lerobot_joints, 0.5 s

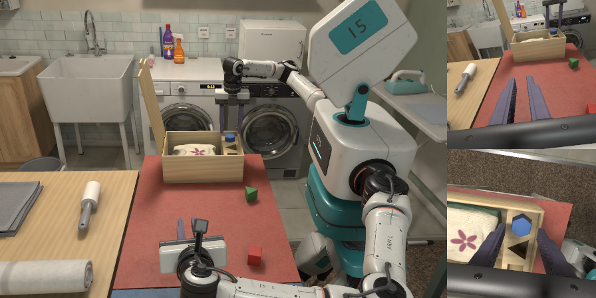R joints 116 70 -98 110 -76 103 -53, 395 -353 145, 0 0 -100, -100 -6 0, 58. L joints 85 71 -82 78 -21 74 -82, 512 268 204, 17 -94 -31, -98 -17 0, 20. Torso joints 316. Base. Camera 446 893 773, -2 -87 -50, -100 0 3
{"right_j1.pos": 116.4, "right_j2.pos": 70.4, "right_j3.pos": -98.0, "right_j4.pos": 109.9, "right_j5.pos": -75.8, "right_j6.pos": 103.0, "right_j7.pos": -52.9, "right_grip.pos": 46, "left_j1.pos": 84.9, "left_j2.pos": 71.1, "left_j3.pos": -82.4, "left_j4.pos": 78.5, "left_j5.pos": -21.5, "left_j6.pos": 74.4, "left_j7.pos": -82.3, "left_grip.pos": 15, "t1.pos": 316.0, "forward.pos": 0.0, "left.pos": 0.0, "turn_left.pos": 0.0}

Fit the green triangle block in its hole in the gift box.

{"right_j1.pos": 118.2, "right_j2.pos": 68.0, "right_j3.pos": -97.1, "right_j4.pos": 110.7, "right_j5.pos": -73.3, "right_j6.pos": 104.1, "right_j7.pos": -42.7, "right_grip.pos": 46, "left_j1.pos": 84.7, "left_j2.pos": 71.1, "left_j3.pos": -82.4, "left_j4.pos": 78.4, "left_j5.pos": -21.4, "left_j6.pos": 74.4, "left_j7.pos": -82.5, "left_grip.pos": 15, "t1.pos": 317.0, "forward.pos": 0.0, "left.pos": 0.0, "turn_left.pos": 0.0}
